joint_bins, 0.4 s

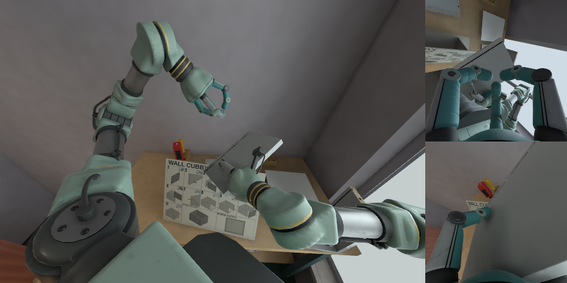R joints 82 5 -92 132 43 -79 -113, 357 217 1150, 39 82 -41, 30 -54 -79, 7, tips 0 -18 146, 4 8 141, -5 7 143. L joints 76 67 -27 121 145 -115 -100, 423 285 1304, 45 -49 -75, 82 -11 57, 15, tips 0 16 133, 13 -7 132, -13 -8 133. Torso joints 463. Base. Head 39 39. Camera 93 58 1510, 60 49 -63, 63 -78 0

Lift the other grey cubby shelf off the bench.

128 128 128 128 128 127 128 83 128 128 128 128 128 128 128 128 128 128 128 128 128 128 128 128 27 128 128 128 128 128 128 128 128 128 128 136 121 74 128 128
